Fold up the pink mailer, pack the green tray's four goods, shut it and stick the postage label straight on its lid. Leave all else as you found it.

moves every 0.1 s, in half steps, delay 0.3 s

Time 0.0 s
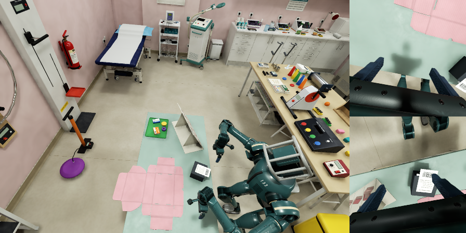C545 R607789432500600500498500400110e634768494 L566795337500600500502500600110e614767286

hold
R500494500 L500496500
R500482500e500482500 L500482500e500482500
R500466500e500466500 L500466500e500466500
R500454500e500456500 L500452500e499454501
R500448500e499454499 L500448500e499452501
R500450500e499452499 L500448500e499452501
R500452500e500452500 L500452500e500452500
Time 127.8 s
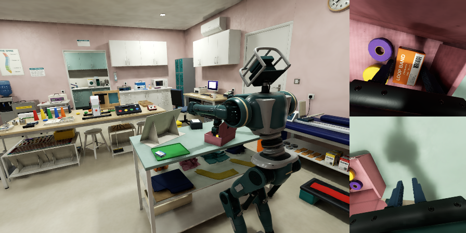C514 R635609648510599490570500571021e696552617 L583639591500600500429500430066e529555549

L499438498
L495408497
L486398489500500500504
L463412465
L435436440e447458426
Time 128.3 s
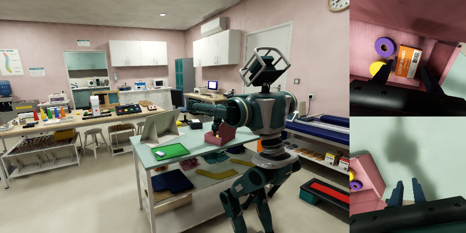C514 R635609648510599490570500571021e696552617 L583631591500600500429500429066e528551548

L415464423498500501497
L408482421
L399494425
L389498434
L383504449
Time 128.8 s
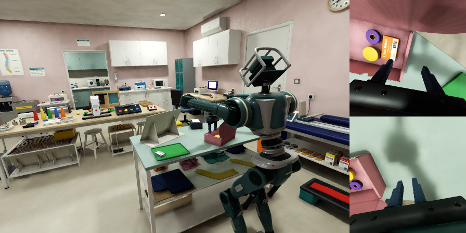C514 R635609648510599490570500571021e696552617 L568613577500600501429501429067e516540531

L379506458499502502500e480512395
L379508462499502502505
L377508463
L379510464
L377508465
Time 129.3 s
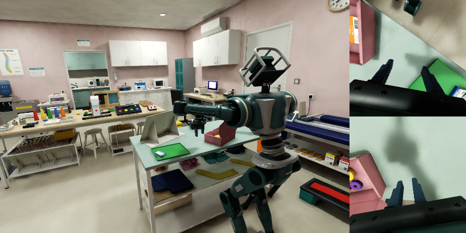C514 R635609648510599490570500571021e696552617 L538613563500600500428501430067e504543500

L377508465
L379508464
L379508462
L381506464499500502503
L390506467
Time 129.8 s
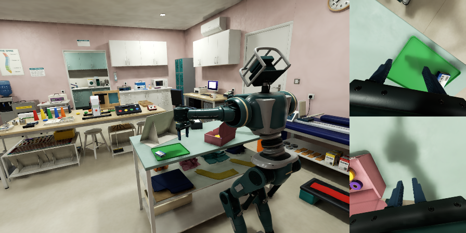C514 R635609648510599490570500571021e696552617 L506615553501600500428501430072e504548480

L400506471e500496506
L412506476500500500496e499494511
L425504480e496498516
L439502484e498496515
L452502487e498496513
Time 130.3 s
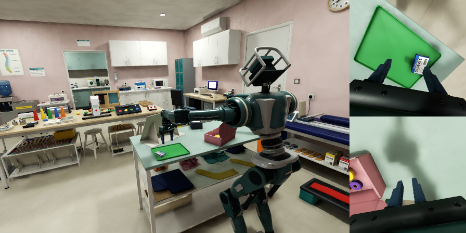C514 R635609648510599490570500571021e696551617 L477617544501600500428500430074e505550476

L473500493
hold
hold
hold
L500510500500530500504
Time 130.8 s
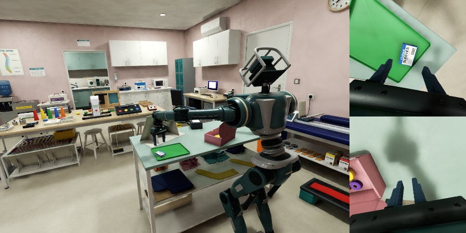C514 R635609648510599490570500571021e696552617 L464617541501600500428501430071e504549479

L500518500500562500508
L500522500500574500500
L501522502500572500504
L500522500500572500500
L500522500500574500504
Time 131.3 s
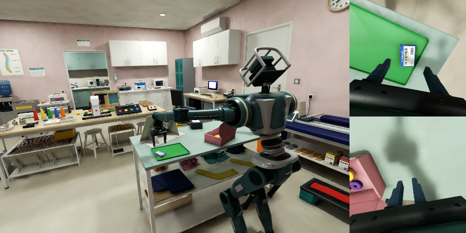C514 R635609648510599490570500571021e696552617 L464620541501600500411500453079e504549479

L498520501500574500500
L500520500500572500504
L500520500500572500500
L500522500500574500503
L500524500500568500500e498502507
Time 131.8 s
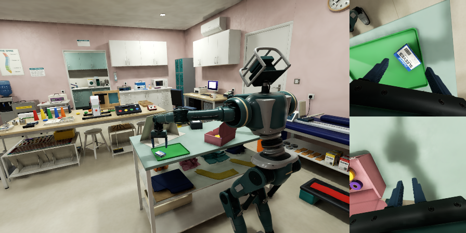C514 R635609648510599490570500571021e696552617 L464625541500600500402500519091e504551481

L500528500500558500500e498502509
L500538500500536500500e497504511
L500544500
L500536500500502500500
L500524500500500500485
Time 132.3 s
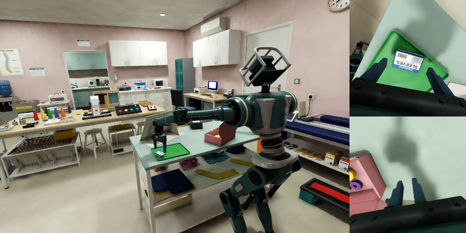C514 R635609648510599490570500571021e696551617 L464632541500600500429500571094e504552482

L500512500
L500506500500500500478
hold
L500502500
hold
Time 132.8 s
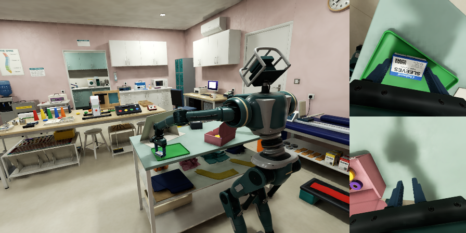C514 R635609648510599490570500571021e696552617 L464639541500600500431500572076e504554485

L500500500
L500500500500500500490
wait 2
L500476500
L502450501
L521428506
L546424514
L578442523
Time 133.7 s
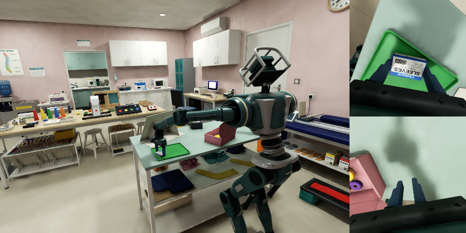C514 R635609648510599490570500571021e696552617 L464638541500600500431500573072e504554484

L607466531500498500500
L623480537
L625484536e502490506
L623486537
L624488539
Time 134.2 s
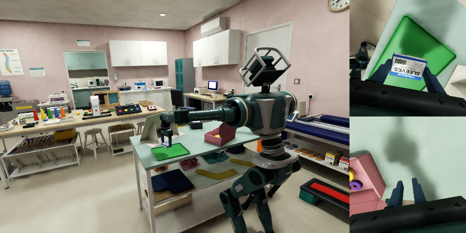C514 R635609648510599490570500571021e696552617 L480622545499600500431500572072e505551477

L626488538
L625486536
L625486536e497484568
L623488537501498498500e502478577
L626488538e505478588
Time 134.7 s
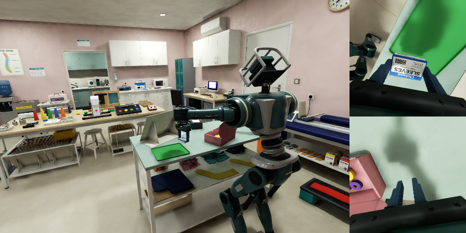C514 R635609648510599490570500571021e696552617 L513618555499600500431500572072e504548483

L626486538e512482599
L623488543e525478614
L615492552
L609494568
L601498581
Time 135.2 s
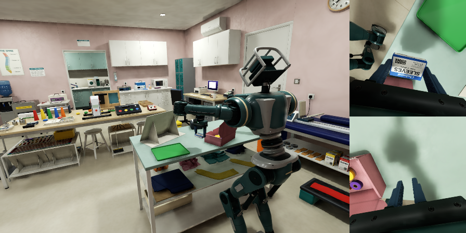C514 R635608648510599490570500571021e696551617 L546614565499600500430500571072e505543505

L594500587
L593500590501500498500e575500601
L591502592
L592502594
L590504593
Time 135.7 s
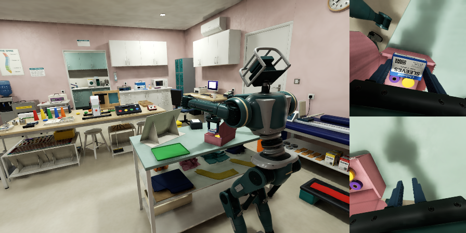C514 R635609648510599490570500571021e696552617 L574613584499600499430500571072e519541537

L586510589502498499500
L569540572
L546568549
L520582525
L503580510
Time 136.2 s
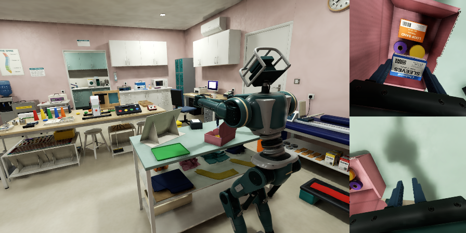C514 R635609648510599490570500571021e696552617 L599614607500600499429501571072e544545559

L496570501
L496556501
L498538501
L498526501500500500514
L498512501500500500513
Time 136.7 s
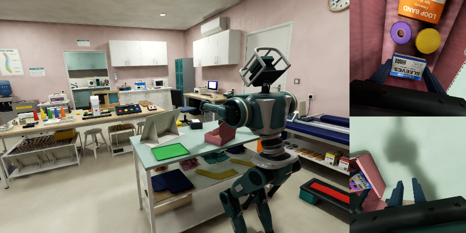C514 R635609648510599490570500571021e696552617 L605634614500600500429500571072e554557564

hold
L500500500
hold
hold
L500498500
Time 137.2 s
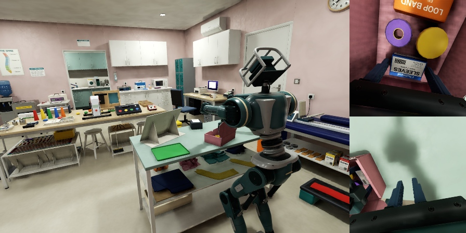C514 R635609648510599490570500571021e696552617 L605640614500600500429500571085e555560564

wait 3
R496488499494518531504 L500476500
R491474498488536560500 L500450500
R494466500483548572500 L500424500
R492464500481552570500 L498410501500504500495
R492464502481548558500 L492412500501518502500
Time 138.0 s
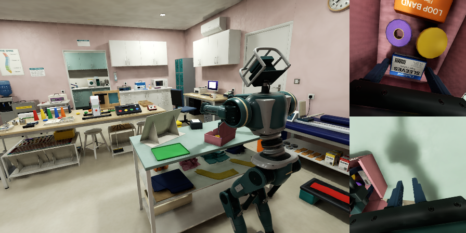C514 R634608647501599488573507568025e700552617 L605638614500600500429500571085e555559564

R497466503482542547500 L487422500499534504495
R497468503483536542503 L480436495499542504500
R499470502483536540500 L473442493499544504496
R501470502482536537495 L467448487502544506500
R501470504479536535500 L463454480502544506496e469464480
